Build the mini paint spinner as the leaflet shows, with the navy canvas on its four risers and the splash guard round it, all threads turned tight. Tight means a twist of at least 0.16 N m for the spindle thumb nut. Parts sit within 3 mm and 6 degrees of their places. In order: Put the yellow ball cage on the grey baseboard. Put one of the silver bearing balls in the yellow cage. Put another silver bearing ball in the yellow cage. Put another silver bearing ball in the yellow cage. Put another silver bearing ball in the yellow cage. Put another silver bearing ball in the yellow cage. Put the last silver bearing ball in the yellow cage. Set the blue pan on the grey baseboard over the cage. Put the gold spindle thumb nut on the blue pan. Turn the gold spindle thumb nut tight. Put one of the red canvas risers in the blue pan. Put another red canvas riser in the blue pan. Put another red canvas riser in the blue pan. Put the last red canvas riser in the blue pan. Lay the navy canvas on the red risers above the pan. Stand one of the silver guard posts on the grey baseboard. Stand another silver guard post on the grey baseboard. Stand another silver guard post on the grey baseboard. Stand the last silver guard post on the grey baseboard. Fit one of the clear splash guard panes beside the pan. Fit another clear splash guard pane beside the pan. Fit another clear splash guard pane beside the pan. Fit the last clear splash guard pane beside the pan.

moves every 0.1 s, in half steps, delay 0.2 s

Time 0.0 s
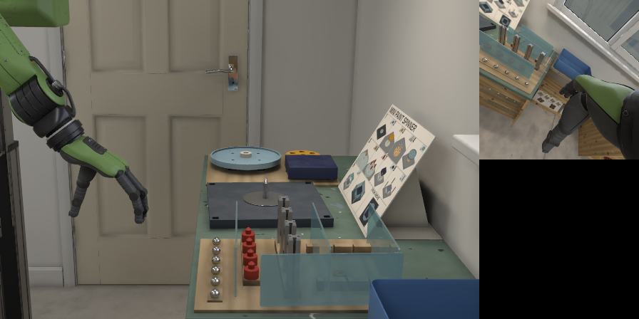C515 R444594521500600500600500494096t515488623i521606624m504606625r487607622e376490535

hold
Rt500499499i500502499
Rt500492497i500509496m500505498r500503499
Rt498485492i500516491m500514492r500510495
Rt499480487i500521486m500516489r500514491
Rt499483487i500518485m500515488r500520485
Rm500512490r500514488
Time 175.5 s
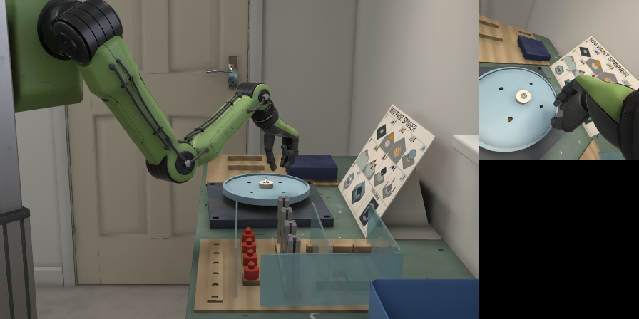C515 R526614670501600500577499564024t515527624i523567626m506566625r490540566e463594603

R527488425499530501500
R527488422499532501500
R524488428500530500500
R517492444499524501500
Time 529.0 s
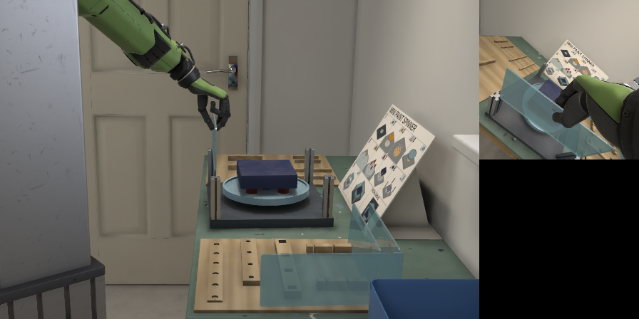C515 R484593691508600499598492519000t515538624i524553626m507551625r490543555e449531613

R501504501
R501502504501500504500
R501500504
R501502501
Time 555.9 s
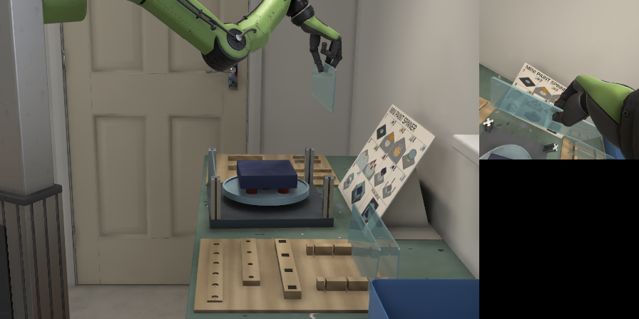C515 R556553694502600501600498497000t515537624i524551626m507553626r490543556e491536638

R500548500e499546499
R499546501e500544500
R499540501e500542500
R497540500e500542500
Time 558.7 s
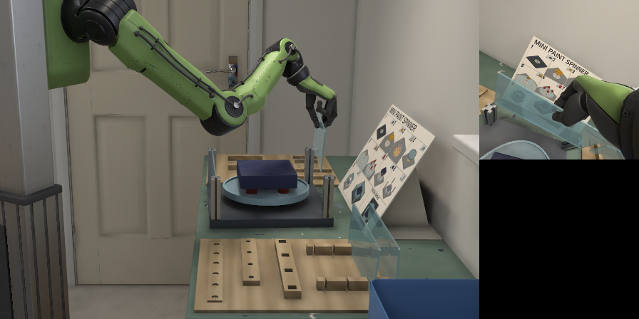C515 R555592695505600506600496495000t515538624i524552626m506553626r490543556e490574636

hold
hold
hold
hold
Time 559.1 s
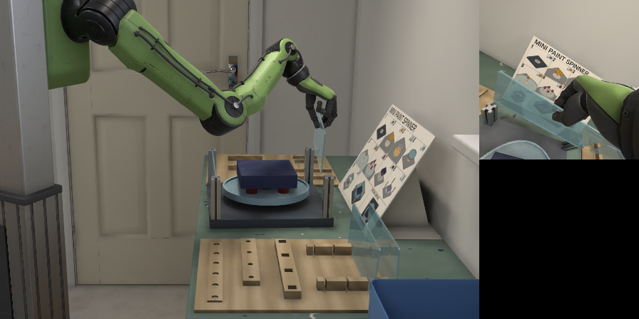C515 R555592695505600506600496495000t516538624i524552626m506553626r490543556e490574636

hold
R499498501500498497500
R497498500499494496500
R497498500499492496500
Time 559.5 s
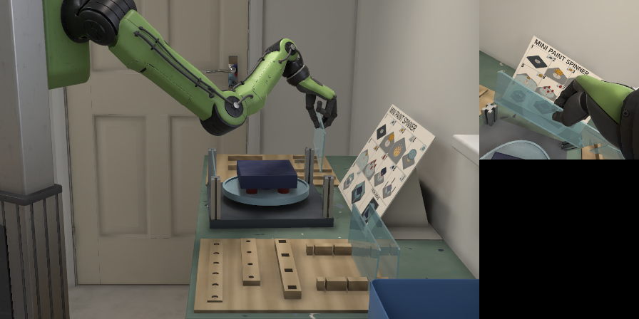C515 R555592695505600506600496495000t516538624i524552626m506553626r490543556e490574636

R497498500499492496500
R497498500499492496500
R497498500499494496500
R499498501497494497500
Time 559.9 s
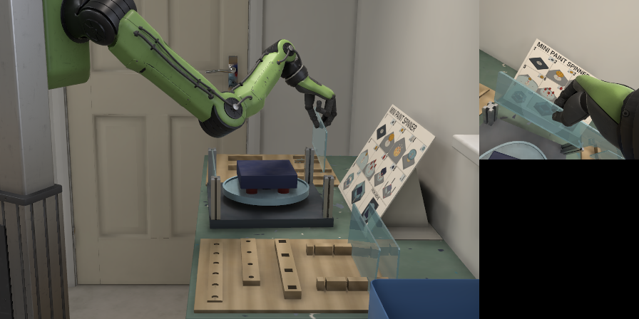C515 R555592695508600505600492500000t516538624i524552626m506553626r490543556e490574634

R499498501497494497500
hold
hold
hold
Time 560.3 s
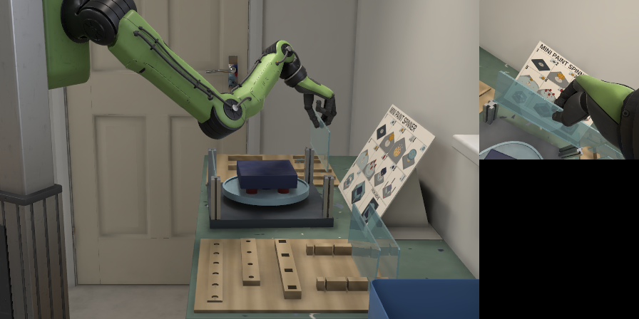C515 R555591695510599504599490504000t516538624i524552626m506553626r490543556e489575633

R500502500
R500506500500498500500
R500508500
R500508500
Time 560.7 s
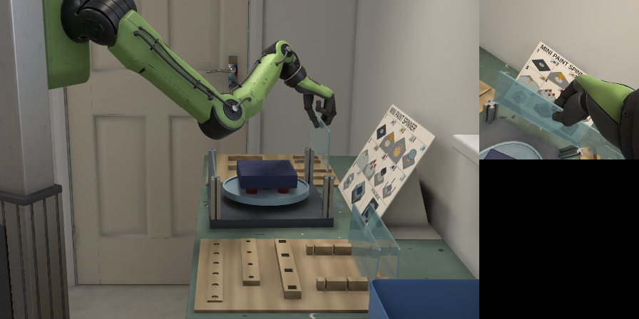C515 R555592695510599504599490505000t516538624i524552626m506553626r490543556e489575633

R500508500
R499506499t501513495i499494498
R499504496501500499500
R498502494500500497500
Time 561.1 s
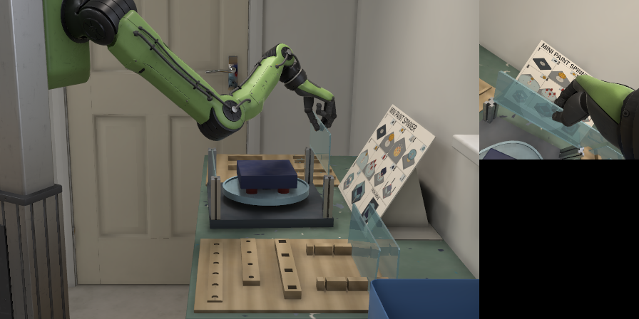C515 R555594695510599504599490506000t516538624i524552626m506553626r490543556e489576632

R499502496
R499504499
R500508500
R500514500
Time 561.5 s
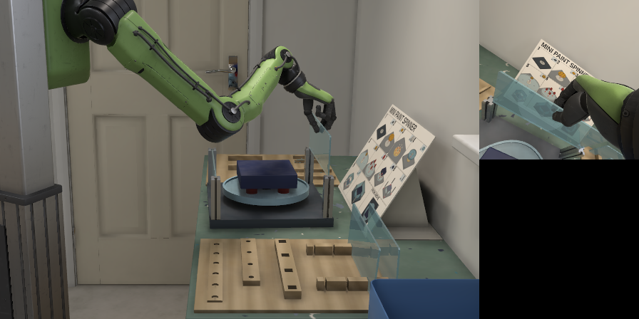C515 R555595694511599504599489506000t516538624i525552626m506553626r490543556e488576631

R501516504500500503500
R502516506
R502508506501500501500
hold
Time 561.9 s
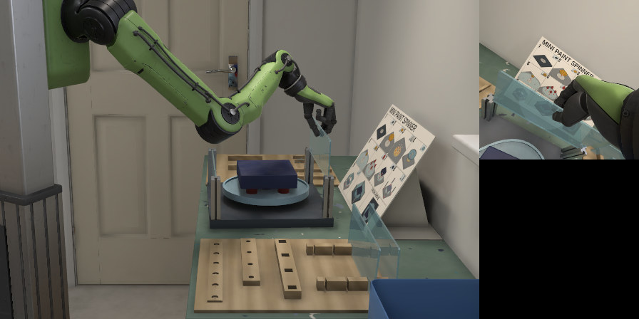C515 R555597694511599504599489506000t516538624i525552626m506553626r490543556e488577631

R499498501
hold
hold
hold
R500504500i498493498
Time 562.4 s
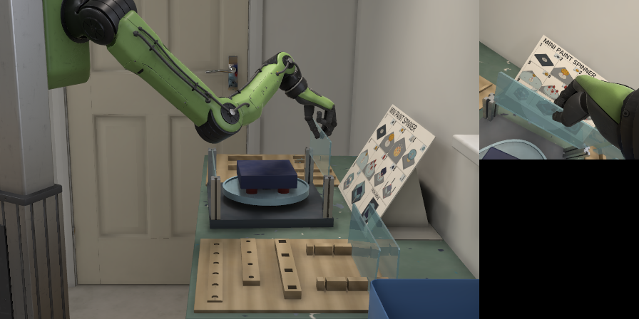C515 R555599695510599505599490506000t516538624i525553626m506553626r490543556e488577632

R500516500e500518500
R497532500e501536501
R499544501e500546500
R501548501e500544500
R500544500e500542500
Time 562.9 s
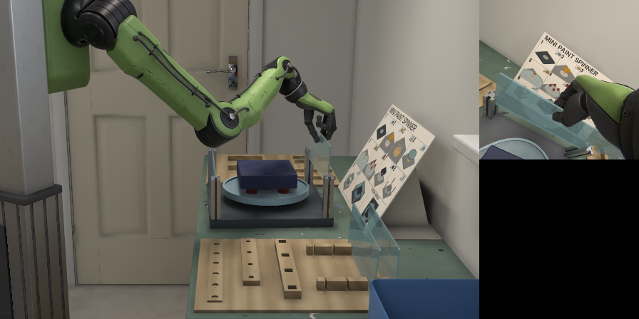C515 R555602695510599505599490506000t515538624i525552626m506553625r490543556e488581631

R497532500e501540501
R499516501e503524503
hold
hold
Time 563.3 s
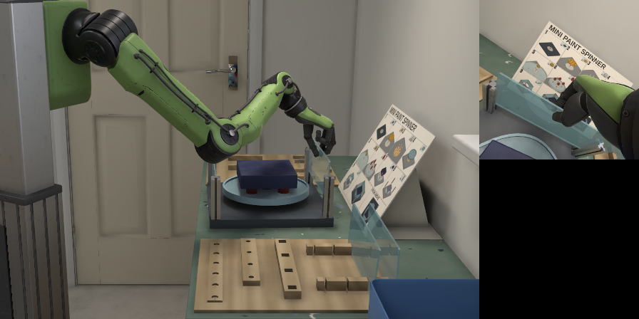C515 R555613695509599504599490506000t515538624i525552626m506553625r490543556e487590631

hold
R499500499
hold
R500506500e500508500
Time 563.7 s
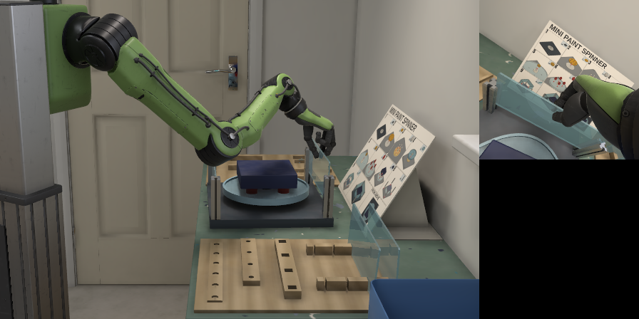C515 R555613695510599505599490506000t515538624i525552626m506553625r490543556e488591632

R499522501e501522501
R499536501t500513495i497493497m500495497e500536500
R500540500e501540501
R500530500e501534501
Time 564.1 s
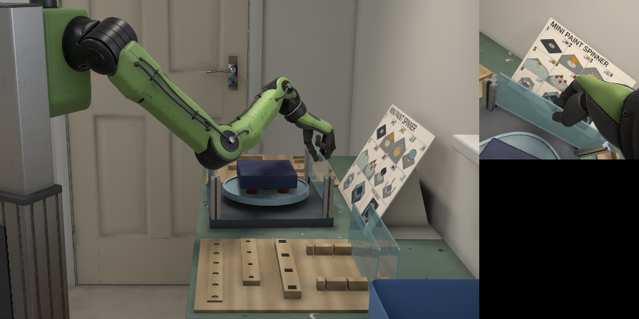C515 R555616695510599505599490506000t515538624i525552626m506553625r490543556e488593632

R499514501e501518501
hold
hold
hold
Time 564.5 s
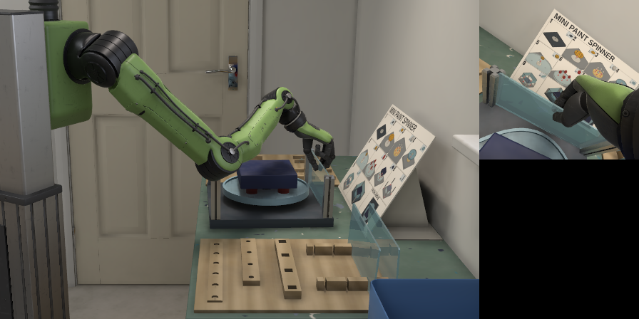C515 R555622695510599504599490506000t515538624i524552626m507553625r490543556e488600632

hold
R500500500t501511496i499494498m499496498
Rt500505498i500497499m500498499
Rt500499500i500501500m500501500
Rt500498500i499502500m500502500
Rt500497500i499503500m500503500
Rt500496500i500504500m500504500
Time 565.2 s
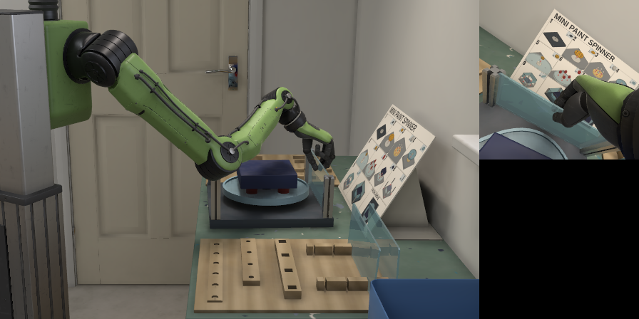C515 R555622695510599505599490506001t515537624i524553626m507553625r490543556e488600632

Rt500490500i500513499m500511500r500499504
Rr500499505
Rt500496500r500499505
Rt500499500i500502500r500499505
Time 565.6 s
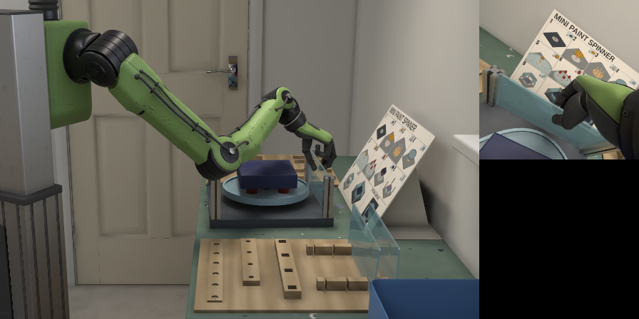C515 R555622695510599505599490506012t515532624i523558626m507559625r490543556e488600632

Rm500501500r500499505
Rr500499504
hold
hold
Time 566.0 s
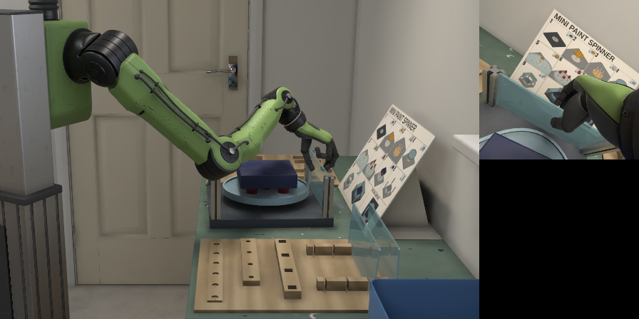C515 R555622695510599505599490506024t515527624i523566625m506566625r490541564e488600632

R500482500500502500500
R500462500
R500444500500504500500
R499436501500506500500
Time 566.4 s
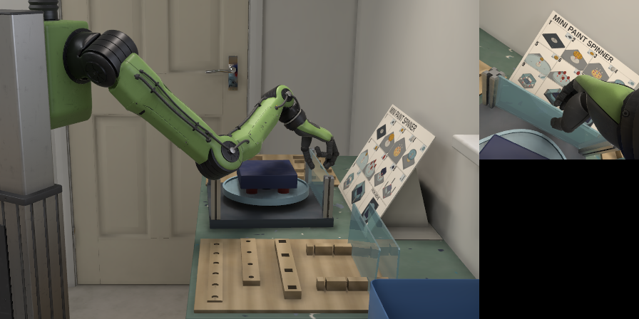C515 R555621695510599505599490505024t515527624i523566625m506566625r490540566e488600632

R500444500
R499460499
R499478499
hold
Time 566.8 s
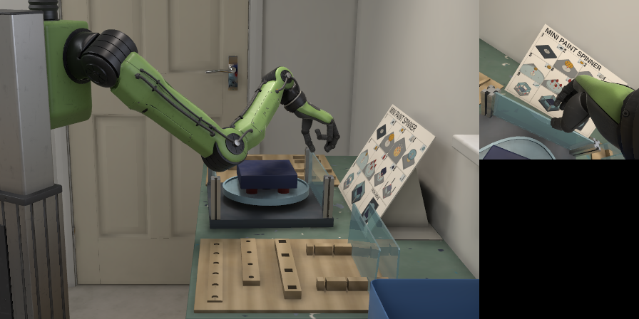C515 R555608695510599504599490502024t515527624i523566625m506566625r490540566e491596635

hold
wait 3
R500502500
hold
R500500500
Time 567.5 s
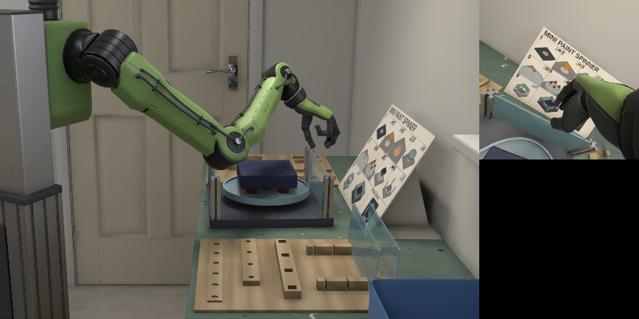C515 R555606695510599504599490502024t515527624i523566625m506566625r490540566e492595636

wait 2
B500500498
B500500491
B500500481
B500500471
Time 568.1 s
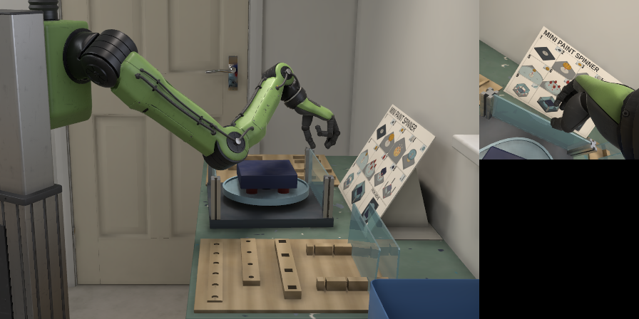C515 R555606695510599504599490502024t515527624i523566625m506566625r490540566e492595636

R502500496500502500500 B500500462
B500500454
B500500445
B500500439
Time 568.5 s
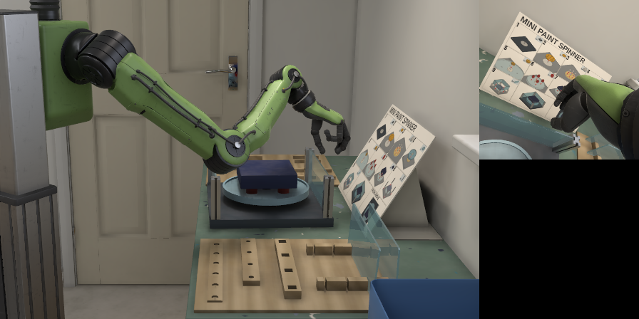C515 R560606680510599503599490494024t515527624i523566625m506566625r490540566e492595627

R499500499 B500500432
B500500428
B500500423
B500500421
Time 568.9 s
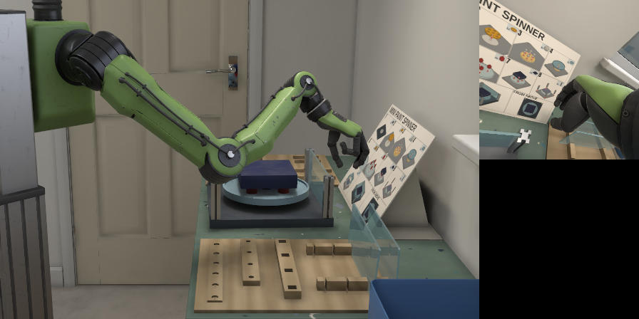C515 R567606647511599501596490476024t515527624i523566625m506566625r490540566e491595607

B500500419
B500500418
B500500419
B500500422
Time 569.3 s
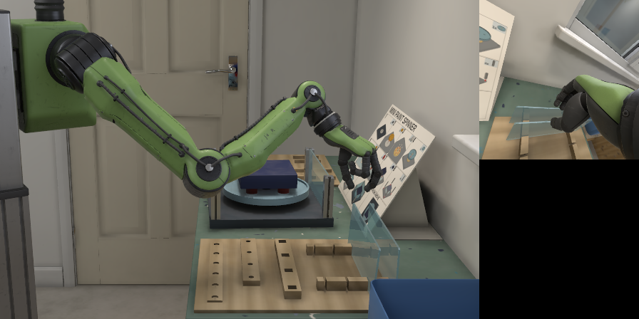C515 R567606603511599499588490454024t515527624i523566625m506566625r490540566e483595582

B500500425
B500500429
B500500434
B500500440
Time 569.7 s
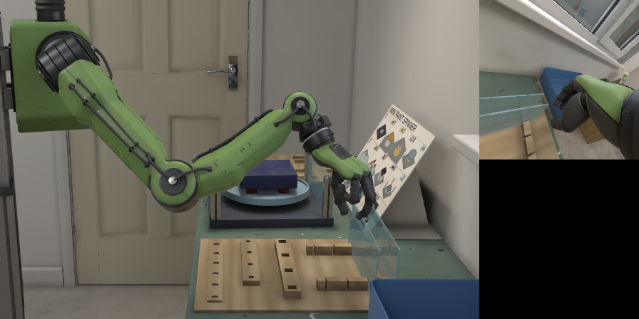C515 R557606560510599496575490434024t515527624i523566625m506566625r490540566e470595559

B500500448
B500500457
R501500501 B500500466
B500500475
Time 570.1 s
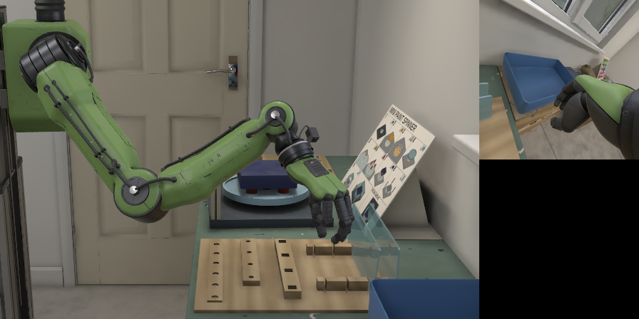C515 R540606526509599494560490421024t515527624i523566625m506566625r490540566e456595544

B500500484
R500498503 B500500493
hold
hold
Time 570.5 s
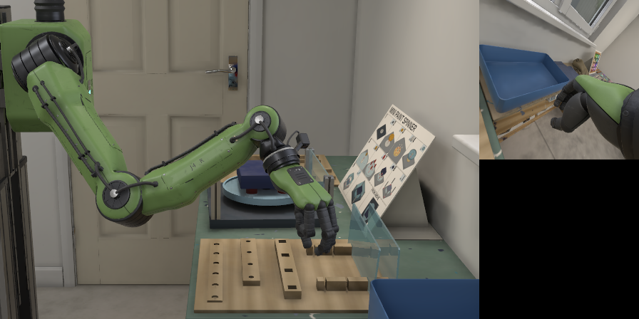C515 R533606516509599494555490417024t515527624i523566625m506566625r490540566e449595539

hold
R500500500500500500500
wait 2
R500504500
R500516500e500516500
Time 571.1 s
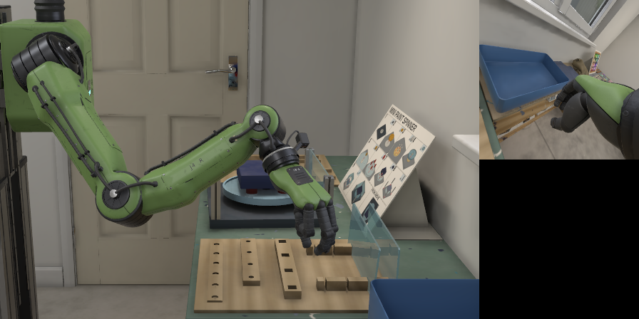C515 R533606517509599494555490417024t515527624i523566625m506566625r490540566e449595539

R500530500e500532500
R500532500e501534499
R500520500e501522499
hold
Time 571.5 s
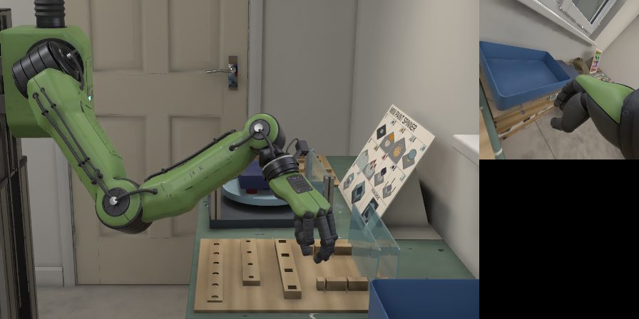C515 R533611517509599494555490417024t515527624i523566625m506566625r490540566e449598539

hold
hold
hold
R509498516500494500500
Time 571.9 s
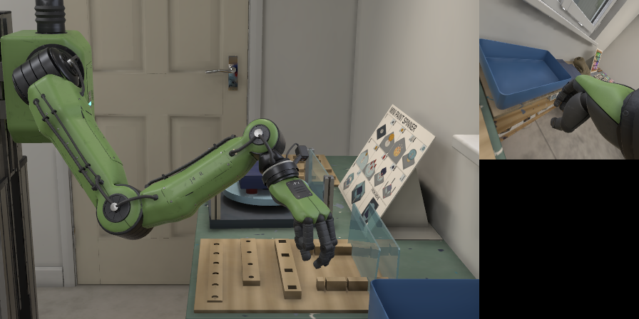C515 R533612517509599494555490417024t515527624i523566625m506566625r490540566e449601539

R519496534501486501500
R532494551501476501500
R542494565501470501500
R547496576503466503500
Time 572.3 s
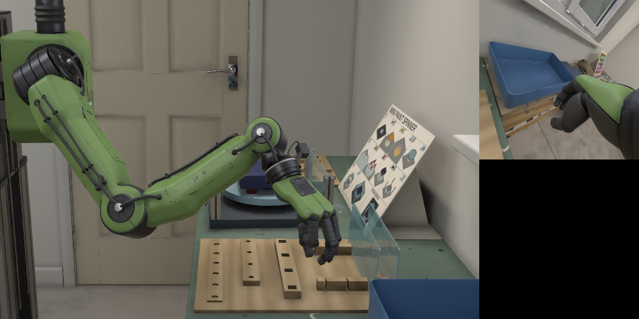C515 R536612521508600495560491421024t515527624i523566625m506566625r490540566e451601541

R549498582501466504500
R550498584501464501500
R553498587501464501500
R554500588501466504500
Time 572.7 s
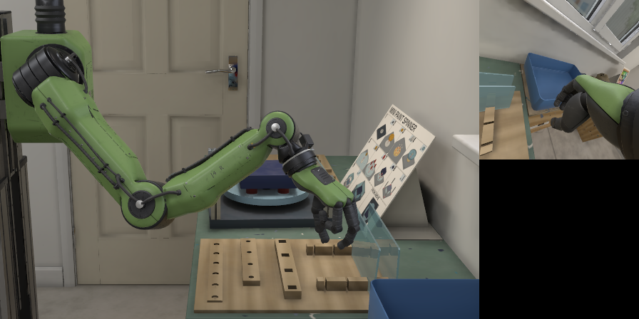C515 R546611537507600498578493438024t515527624i523566625m506566625r490540566e458602551

R554500588501466504500
R556500590500466503500
R556500590501468501500
R554502591501470501500
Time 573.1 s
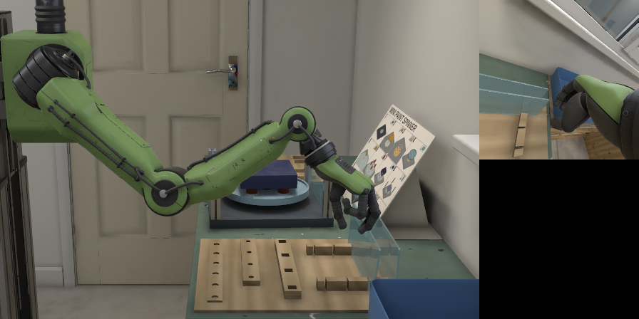C515 R557611556504600500592496461024t515527624i523566625m506566625r490540566e467598563

R553502590500470503500
R553504587500470503500
R552504585499474501500
R541508570499480501500
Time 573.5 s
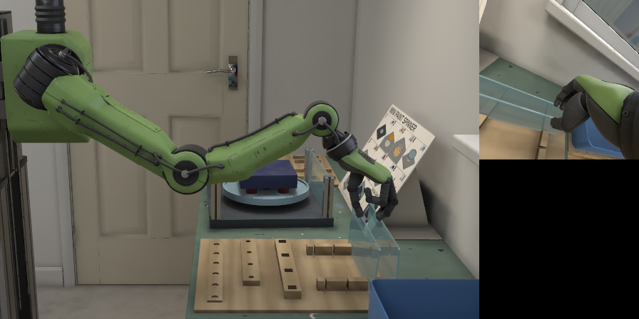C515 R569611575501600500599499483024t515527624i523566625m506566625r490540566e475591576

R531514553500486500500
R518522532500492500500
R510524518500494500500
R504516507
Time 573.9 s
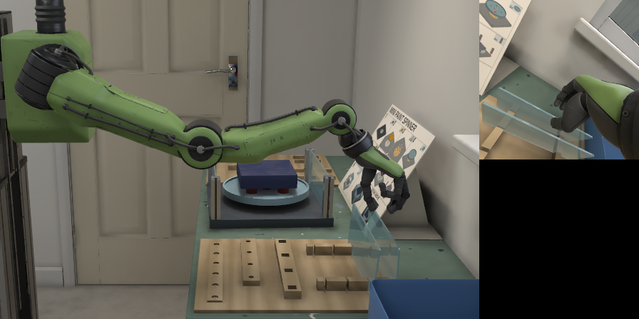C515 R577613588500600500600500496024t515527624i523566625m506566625r490540566e481579584

hold
hold
R500500500
hold
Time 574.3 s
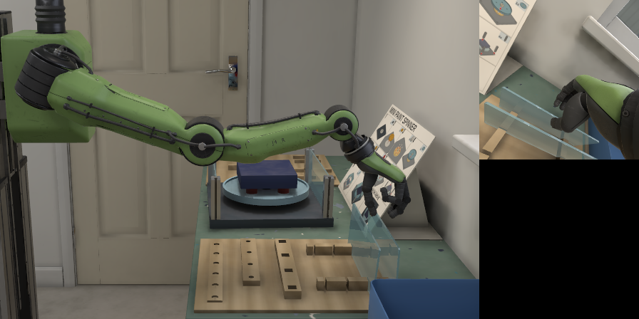C515 R578617590500600500600500499024t515527624i523566625m506566625r490540566e482578585

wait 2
Rt500504500i500496500m500496500
hold
Rt500501500i500499500m500499500
Rt500503499i500498499m500498499
Rt500501500i500499500m500499500
